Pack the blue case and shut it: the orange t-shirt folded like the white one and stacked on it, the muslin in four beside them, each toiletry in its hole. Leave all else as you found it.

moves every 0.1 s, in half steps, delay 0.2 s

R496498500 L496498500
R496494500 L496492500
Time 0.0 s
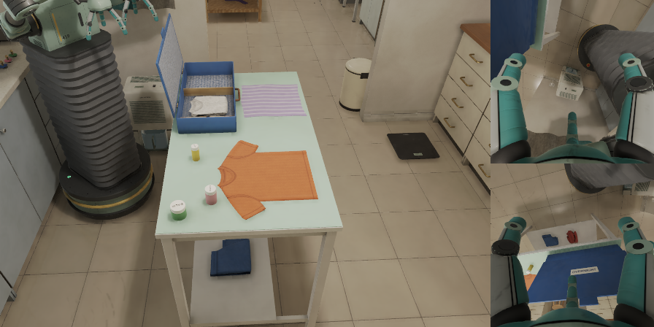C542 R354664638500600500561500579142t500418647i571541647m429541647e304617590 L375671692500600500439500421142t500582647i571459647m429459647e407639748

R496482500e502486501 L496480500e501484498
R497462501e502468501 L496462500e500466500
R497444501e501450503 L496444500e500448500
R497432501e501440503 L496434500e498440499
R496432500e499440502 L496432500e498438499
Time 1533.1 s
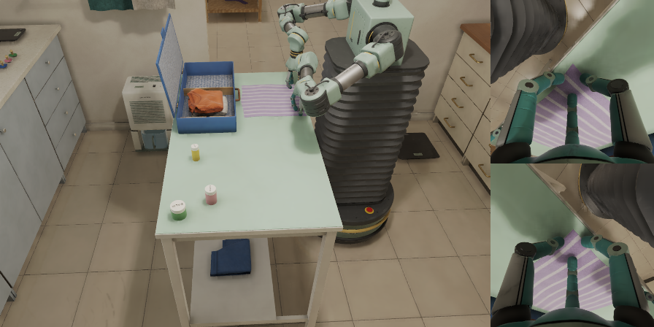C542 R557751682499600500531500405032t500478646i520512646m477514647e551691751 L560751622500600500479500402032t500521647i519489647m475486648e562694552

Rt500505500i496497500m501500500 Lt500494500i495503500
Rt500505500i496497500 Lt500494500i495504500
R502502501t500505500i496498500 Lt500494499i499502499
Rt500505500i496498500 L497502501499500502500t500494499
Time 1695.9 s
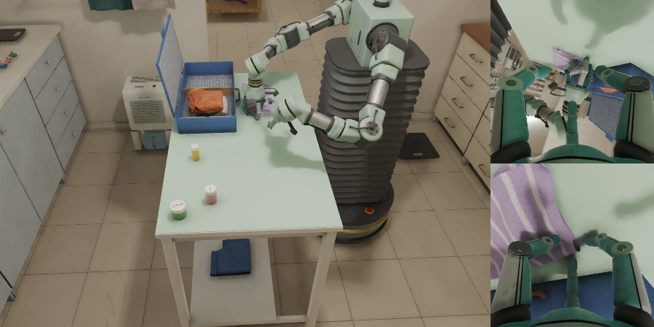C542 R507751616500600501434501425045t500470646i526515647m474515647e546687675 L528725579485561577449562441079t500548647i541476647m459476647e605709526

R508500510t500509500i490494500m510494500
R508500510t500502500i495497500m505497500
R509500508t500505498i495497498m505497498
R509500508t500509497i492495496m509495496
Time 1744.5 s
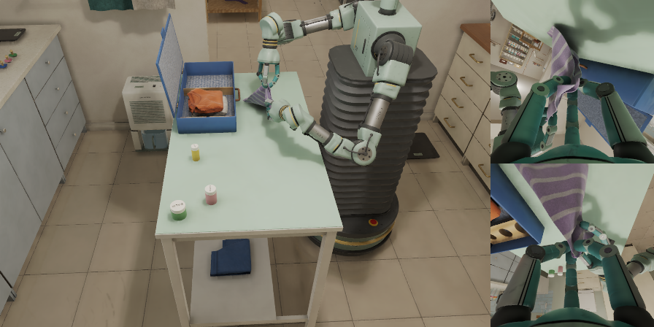C542 R519710608494594466574481435003t500491645i510505645m493502644e541688687 L523731598464539585467580449004t500509648i509494649m491495647e606735528

Lt500497498m507504498
Lm507504498
Lt500494497i493506496m506503496
Lt500490496i488508494m509505494
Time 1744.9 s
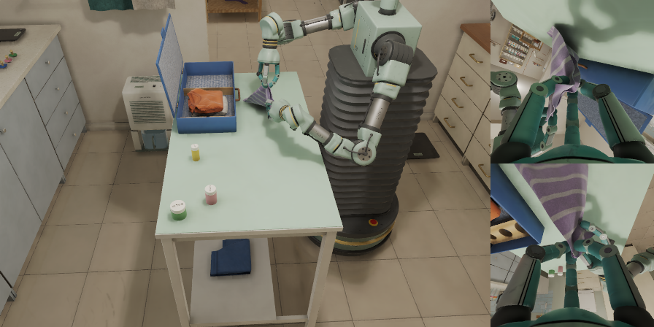C542 R519710608494594466574481435003t500491645i510505645m493502644e541688687 L523731598464539585467580449002t500506648i510493649m494497648e606735528

Lt500488495i485509492m512506492
Lt500489494
Lt500489494
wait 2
R502494504499500502500 L502492501
R501490506499502502500 L502488501497500501500
R502488508498502503500 L501484498494502501500
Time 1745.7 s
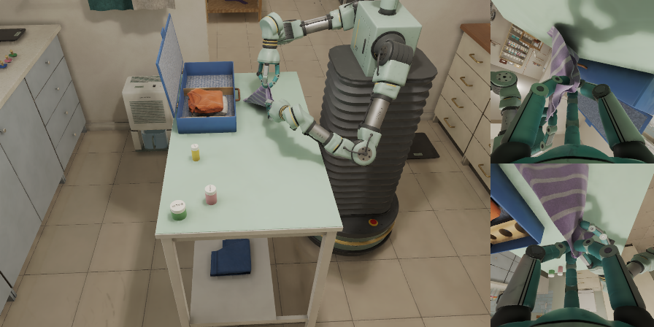C542 R519710608494594466574481435003t500491645i510505645m493502644e541688687 L523731598464539585467580449000t500505648i510493649m493497648e606735528

R502486508 L501482498
R502486508496502502500 L499480497493502500500
R502484508496504502500 L498478499492500502500
R501484510496504502500 L498476499492500502500
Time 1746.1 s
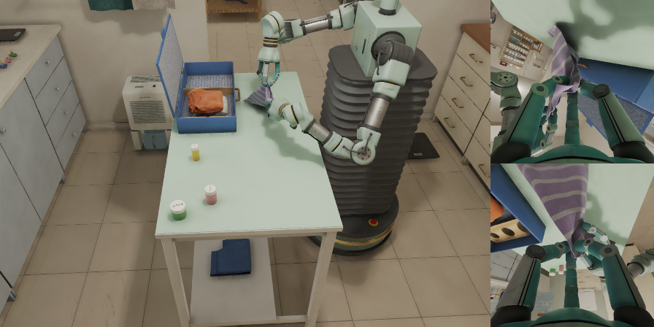C542 R519709608492593465574482435003t500491645i510505645m493502644e541687688 L523729597464541584467578448000t500505648i510493649m493497648e605733527

R501484510497504505500 L500474500492500502500e480488495
R501482510497504505500 L500472500492500502500
R501482510495504504500 L500472500492502502500
R500480512495504504500 L498470499492502502500
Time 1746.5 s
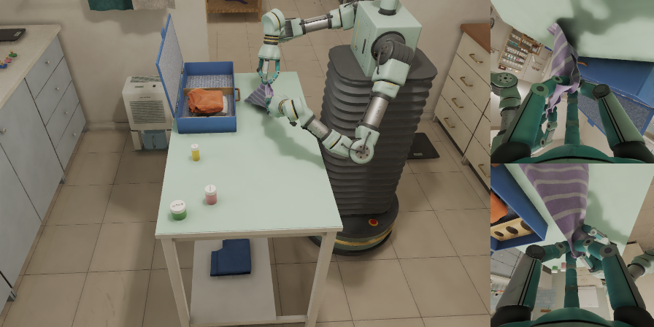C542 R519706609490592463572482434003t500491645i510505645m493502644e541687690 L522726597464544582466576444000t500505648i510493649m493497648e602731525

R499480513 L498470499490502501500
R499480513497504505500 L497468501490500501500
R500478514495504504500 L497466501489500503500
R500478514495504504500 L497464501489500503500
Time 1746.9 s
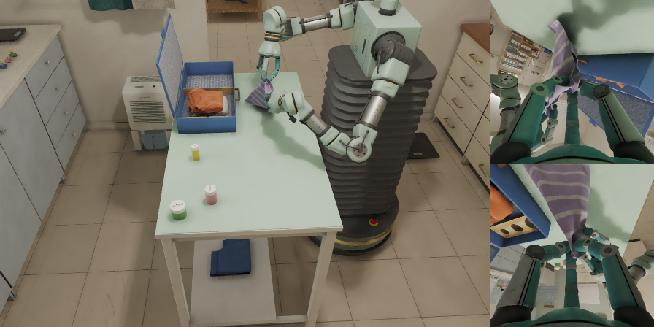C542 R518704611487591461571482432003t500491645i510505645m493502644e540686692 L522722596464548580465573441000t500505648i510493649m493497648e599727523

R499476516495504504500 L497462501489502503500
R498476515497506505500 L498460503488502504500
R498474515496506507500 L497460505487502506500
R498474515496506507500e500496507 L497458505484500507500
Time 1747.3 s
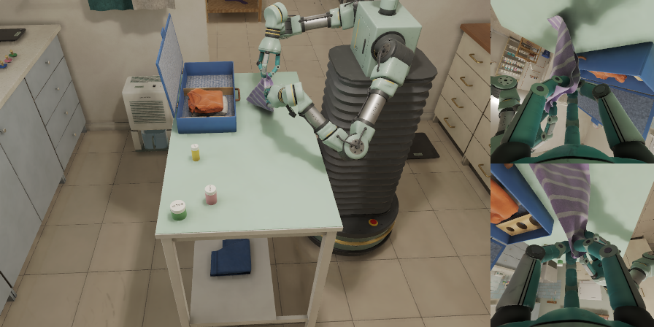C542 R518701613484590460570482431003t500491645i510505645m493502644e540684695 L521716596464552577464568437000t500505648i510493649m493497648e595723521

R499472516496506507500e501498510 L495456504484500507500
R498472518496508507500 L495452504484500507500
R497472520496508507500 L496452507484500507500
R497470520496508507500 L496450507484500507500e457460501
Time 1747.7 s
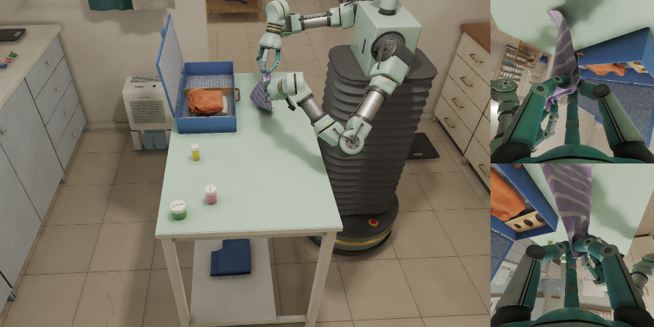C542 R517697615479588458568483429003t500491645i510505645m493502644e540683697 L520710596462557573461562431000t500505648i510493649m493497648e589716519

R497470520496508507500 L495450508484500507500
R497470520497508508500 L495450508484500507500
R497470520497508508500 L495450508483502508500
R497470520496506507500 L495450508483502508500
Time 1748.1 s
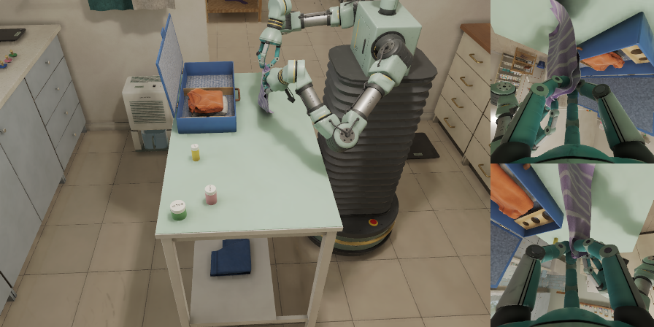C542 R516692618474587457566484426003t500491645i510505645m493502644e540681699 L518703597460562567459554426000t500505648i510493649m493497648e583709519

R497472520496506507500 L494452510484500507500
R496472521497506505500 L495454511484500507500
R495472520497506505500 L495456511485500505500
L496466510
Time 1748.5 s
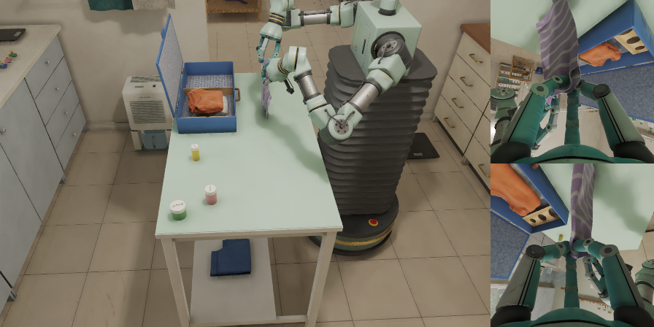C542 R515688620469585457564485424003t500491645i510505645m493502644e540678702 L517695598458566562457545422000t500505648i510493649m493497648e577701519

hold
R502494504
hold
hold
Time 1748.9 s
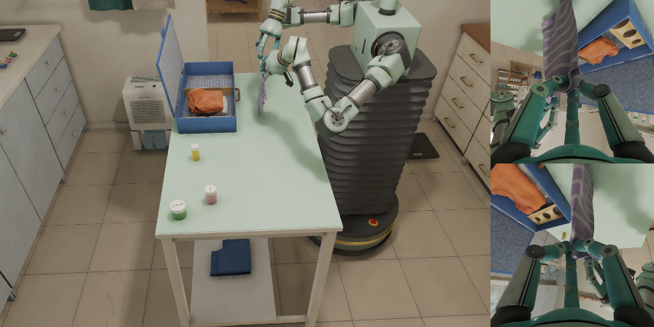C542 R514685622467584457562485423003t500491645i510506645m493502644e540676704 L516691599457569558456540420000t500505648i510493649m494497648e572694520

hold
hold
hold
hold
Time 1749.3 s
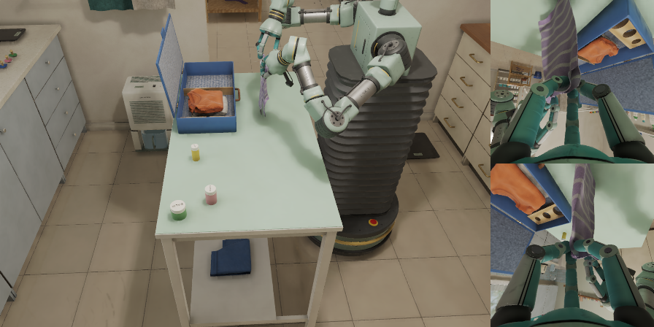C542 R514685622466584457562485423003t500491645i510506645m493502644e540676705 L516691599457569558456540420000t500505648i510493649m494497648e572694520

hold
hold
hold
hold
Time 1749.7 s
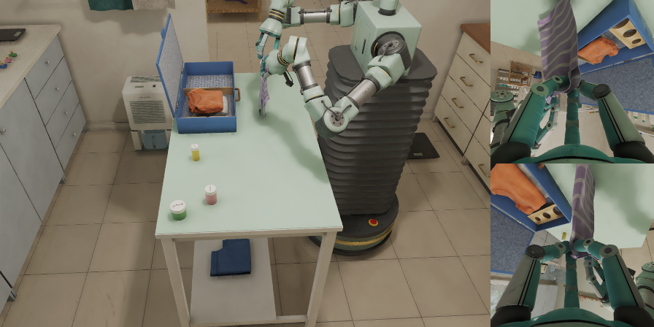C542 R514685622466584457562485423003t500491645i510506645m493502644e540676705 L516691599457569558456540420000t500505648i510493649m494497648e572694520

hold
hold
hold
hold
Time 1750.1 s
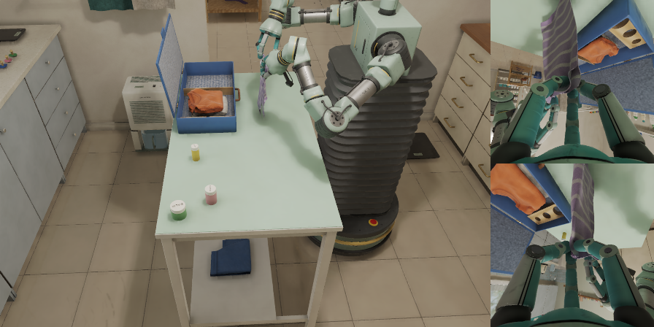C542 R514685622466584457562485423003t500491645i510506645m493502644e540676705 L516691599457569558456540420000t500505648i510493649m494497648e572694520

hold
hold
hold
hold
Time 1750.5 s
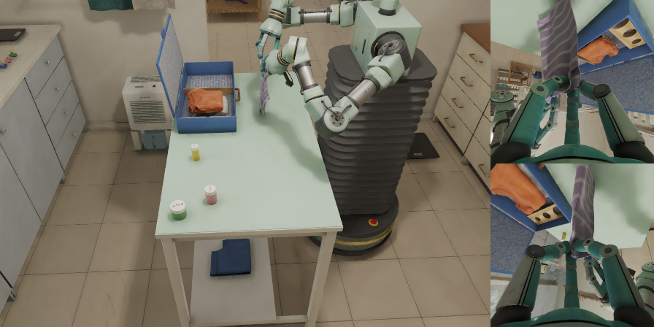C542 R514685622467584457562485423003t500491645i510506645m493502644e540676705 L516691599457569558456540420000t500505648i510493649m494497648e572694520

hold
hold
hold
hold
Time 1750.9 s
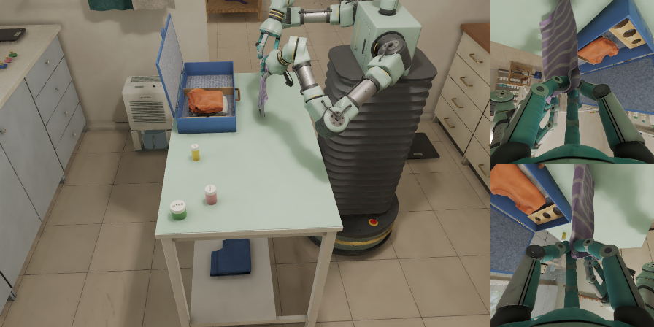C542 R514685622467584457562485423003t500491645i510506645m493502644e540676705 L516691599457569558456540420000t500505648i510493649m494497648e572694520

R500490507501502503500 L500484504494502501500
R497482512500504504500 L496470510491502504500
R496476518497504505500 L493460515488502504500
R495474520496504507500 L492458516486500503500
R495472520496504507500 L492458516486500503500e465454523
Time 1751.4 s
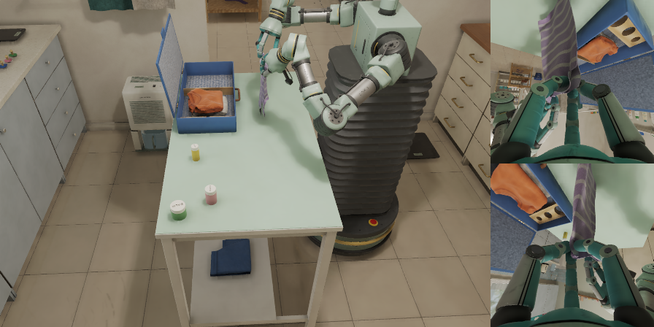C542 R514684623465583457561486422003t500491645i510506645m493502644e540675705 L516688600456570557455537419000t500505648i510493649m494497648e571692520

R494472517497506505500 L492458516486502503500e466456524
R494472517497506505500 L492458516487502506500e469460528
R495474516497506505500e501498506 L493460515487502506500
R495474516497504505500 L493462515488500504500
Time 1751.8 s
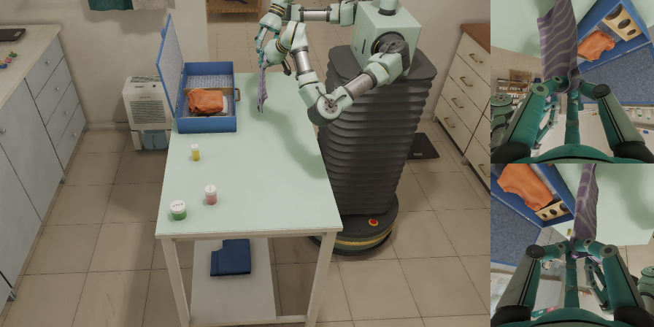C542 R512680626461581456560486421003t500491645i510506645m493502644e540674707 L514682602455573552454530417000t500505648i510493649m494497648e565684523

R496474514497504505500 L494464513488500504500
R496472514499504506500 L494464513489500503500
R497472512 L495464511491500504500
R497472512501504506500 L497466512492498505500
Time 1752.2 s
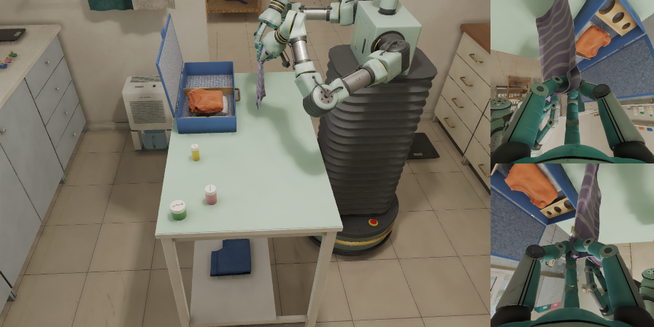C542 R511676628458579456558486420003t500491645i510506645m493502644e541672709 L512677604454575547453523415000t500505648i509493649m494497648e561677527

R496472510501504506500 L496468510494498506500
R496472510501504506500 L496470510496496507500
R497472508501504506500 L497470508496498507500
R497472508 L497472508496498507500
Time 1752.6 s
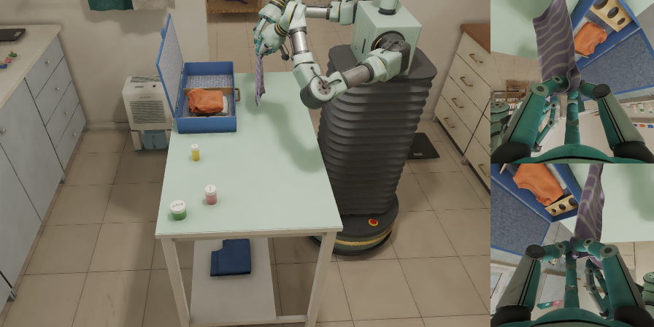C542 R510672630455578457557488419003t500491645i510506645m493502644e541669710 L511672606452576543453519414000t500505648i509493649m494497648e559671529

R499474509502504504500 L499472509495498504500
R499474509 L499474509495498504500
R499474509502504504500 L500474507495498504500
R499476506 L499478506497498505500
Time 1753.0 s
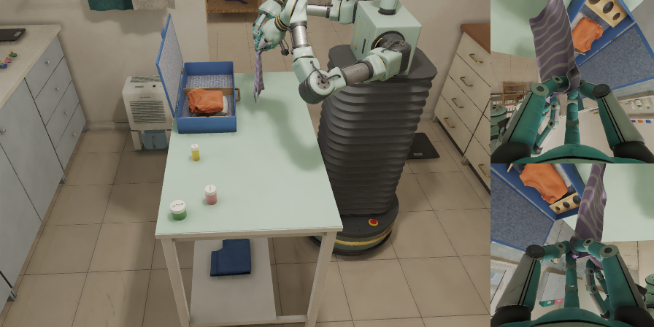C542 R509668631452577458556490417003t500491645i510506645m493502644e541665710 L510668607449576541453515413000t500505648i509493649m494497648e557666531

R499476506500502504500e499494497 L499478506497498505500
R500478504500502504500e499498494 L499482506
R500480504 L500482504496498502500
R501486503501502503500 L502486504
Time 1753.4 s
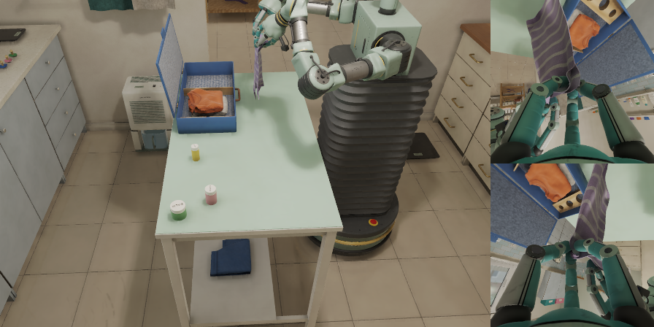C542 R508664632450577460555491417003t500491645i510506645m493502644e541661711 L509664608447575539454512412000t500505648i509493649m494497648e556663532

R502490504
hold
R503496502
hold
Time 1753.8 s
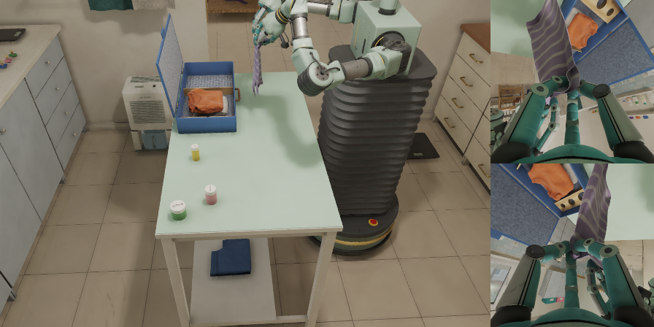C542 R508662632449576460554492416003t500491645i510506645m493502644e541660710 L509663608446575537454511412000t500505648i509493649m494497648e556660533

hold
hold
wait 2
B503497500
B510487500
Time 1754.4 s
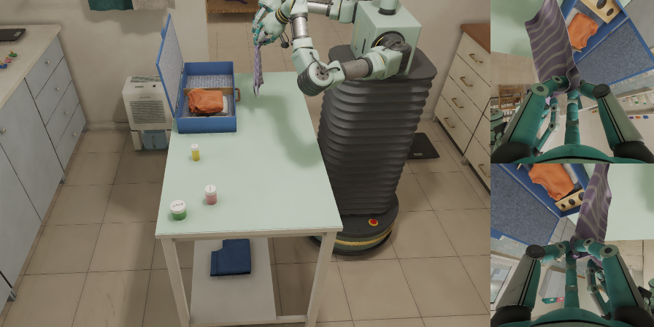C542 R508662632449576460554492416003t500491645i510506645m493502644e541660710 L509663608446575537454511412000t500505648i509493649m494497648e556660533

B520475501
B528465501
B531460501
B530462501
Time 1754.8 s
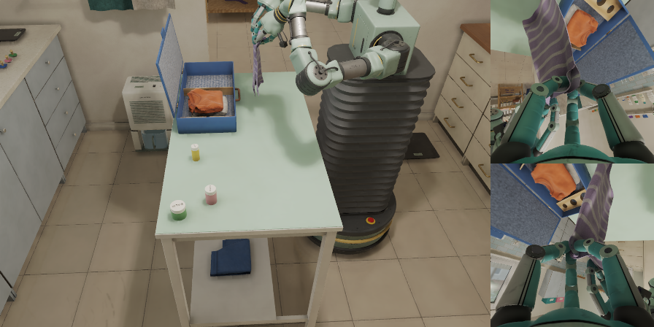C542 R505662635448576461554493416003t500491645i510506645m493502644e536661715 L506662611445575538455511412000t500505648i509493649m494497648e552660538

B523471501
B513484500
hold
hold
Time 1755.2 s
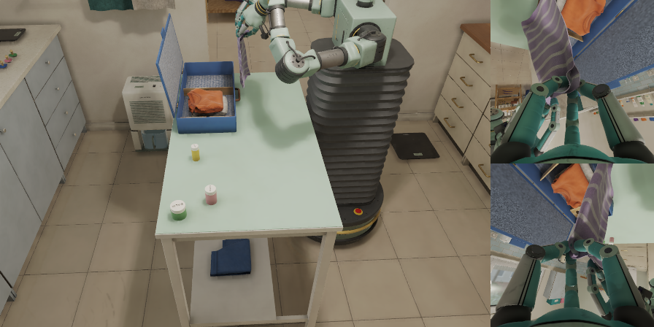C542 R489663654449576459554491416003t500491645i510506645m493502644e524660730 L490663630446576536455510411000t500505648i509493649m494497648e539660552

L507496493
L496500507500500500500
hold
hold
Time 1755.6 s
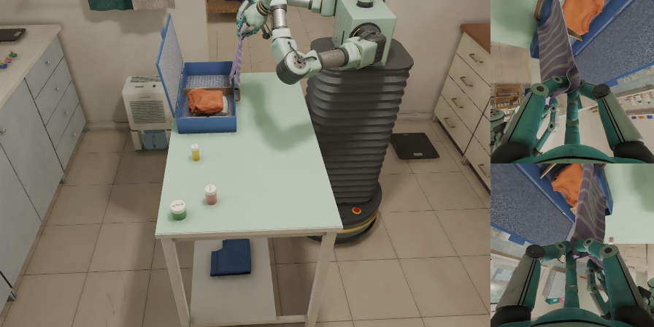C542 R492661650448576460554493416003t500491645i510506645m493502644e523660730 L493662626445575537455511411000t500505648i509493649m494497648e539660552

hold
hold
hold
hold
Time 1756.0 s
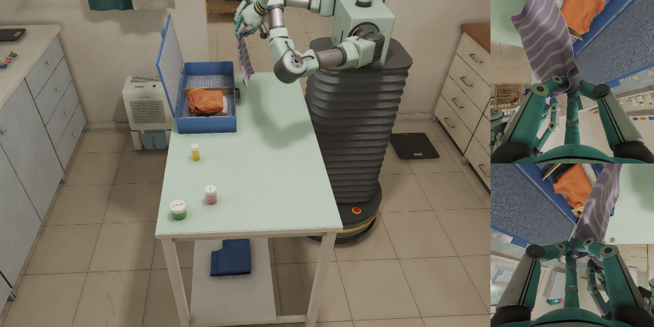C542 R489663653449576460554492416003t500491645i510506645m493502644e523660731 L491663629446575537455511411000t500505648i509493649m494497648e538661553

hold
hold
hold
hold
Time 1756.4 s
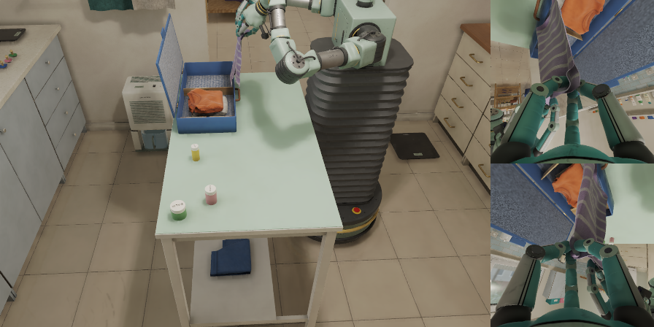C542 R490662652449576460554493416003t500491645i510506645m493502644e523660731 L492662628445575537455511411000t500505648i509493649m494497648e538660553

hold
hold
hold
hold
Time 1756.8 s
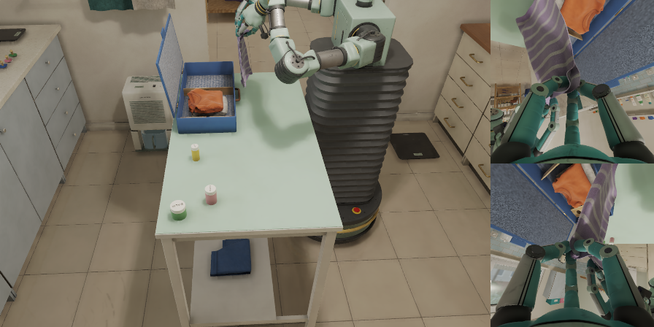C542 R490662652449576460554492416003t500491645i510506645m493502644e523660731 L491663628445575537455511411000t500505648i509493649m494497648e538660553

hold
hold
hold
hold
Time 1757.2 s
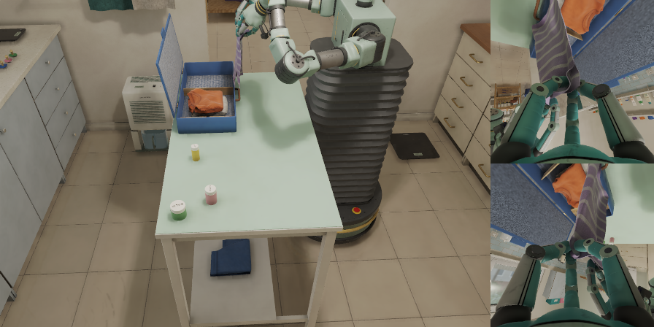C542 R490662652449576460554492416003t500491645i510506645m493502644e523660731 L491663628445575537455511411000t500505648i509493649m494497648e538660553

hold
hold
hold
hold
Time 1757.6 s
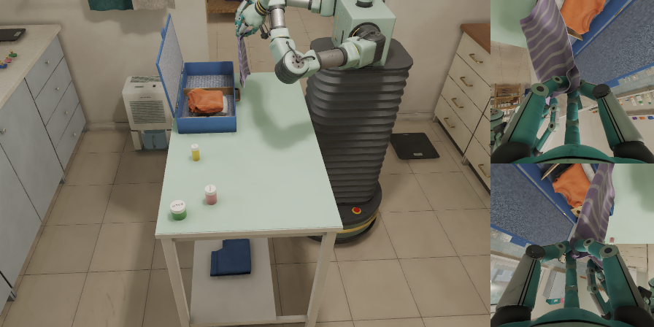C542 R490662652449576460554492416003t500491645i510506645m493502644e523660731 L491663628445575537455511411000t500505648i509493649m494497648e538660553

hold
hold
R500498507 L499496506
R494498513 L495496511
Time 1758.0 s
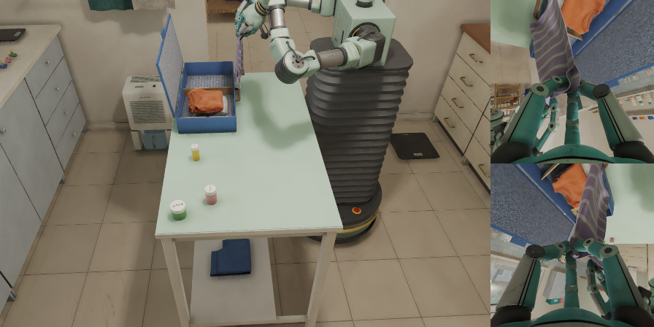C542 R490662652449576460554492416003t500491645i510506645m493502644e523660731 L491663628445575537455511411000t500505648i509493649m494497648e538660553

R491498518 L491498518
R489496521500502500500 L489498521499500502500
R488496523 L488498523
R487496525 L488498523
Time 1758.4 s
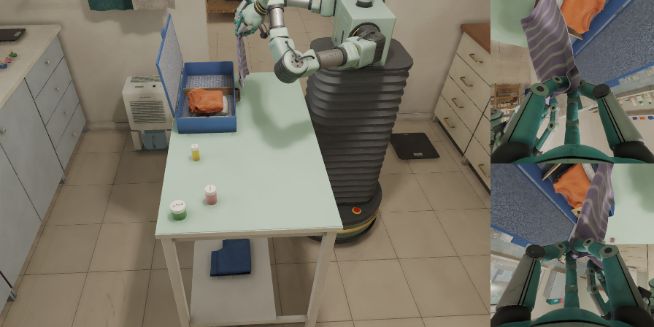C542 R489662653449576460554492416003t500491645i510506645m493502644e523661732 L490663629445575537455511411000t500505648i509493649m494497648e538660554

R485498524500502500500 L485496524
R484498525 L484496525
R481498526 L483496527501500503500
R480498528500502500500 L483498527
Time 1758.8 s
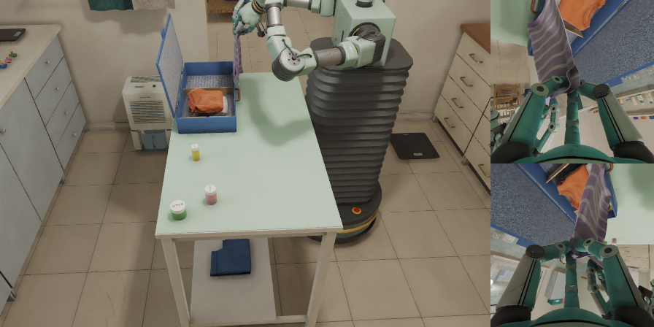C542 R487662657449576460553492416003t500491645i510506645m493502644e523662734 L488663633445575537455510411000t500505648i509492649m494497648e536660558

R480496528 L482498529
R480496528500502500500 L480498528
R479496529 L478496528499498502500
R476498530500502500500e500520500 L478496528
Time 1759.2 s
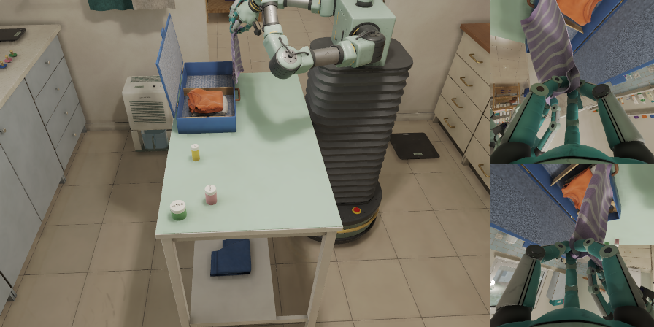C542 R483662661448576461553492415003t500491645i510506645m493502644e524663736 L484663637444575537455510411000t500505648i509493649m494497648e533661563

R475498529500504500500e500520500 L475496529
R475498529 L475498529501500503500
R473498528 L472498530
R472496530499502502500 L473498528500500504500
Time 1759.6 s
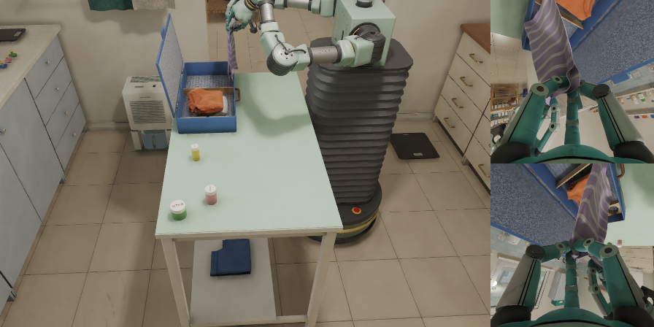C542 R479662666448576461552492415003t500491645i510506645m493502644e525665738 L480663642444574536455509411000t500505648i509493649m494497648e531660568

R472498530 L472496530e485512547
R471496531500504500500 L470496529
R469498530 L469496530
R468498529 L469498528
